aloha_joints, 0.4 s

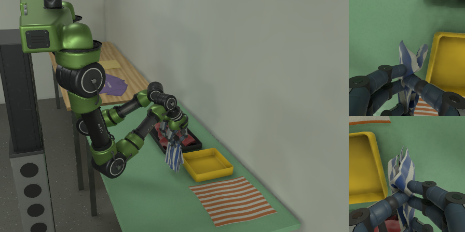R joints -28 9 114 -12 -85 -153, 504 -3 179, -2 12 -99, -100 -1 2, 0, tips 0 -6 143, 12 9 144, -12 7 145. L joints -19 5 119 -7 -85 -160, 502 70 178, -2 -12 -99, 100 0 -2, 0, tips 0 4 143, 12 -9 145, -12 -7 146. Torso joints 722. Base. Camera -41 -1378 1014, 33 84 -43, 94 -35 3
[-0.337, 0.082, 2.074, -0.122, -1.477, -2.786, 0.00, 0.000, 0.004, 0.143, 0.012, -0.009, 0.145, -0.012, -0.007, 0.146, -0.489, 0.152, 1.989, -0.208, -1.483, -2.667, 0.00, 0.000, -0.006, 0.143, 0.012, 0.009, 0.144, -0.012, 0.007, 0.145, 0.722, 0.000, 0.000, 0.000]

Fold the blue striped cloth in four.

[-0.331, 0.147, 1.947, -0.119, -1.415, -2.784, 0.00, 0.000, -0.005, 0.138, 0.012, -0.001, 0.142, -0.012, 0.002, 0.141, -0.437, 0.194, 1.887, -0.178, -1.413, -2.701, 0.00, 0.000, 0.004, 0.138, 0.012, 0.002, 0.142, -0.012, 0.000, 0.141, 0.722, 0.000, 0.000, 0.000]
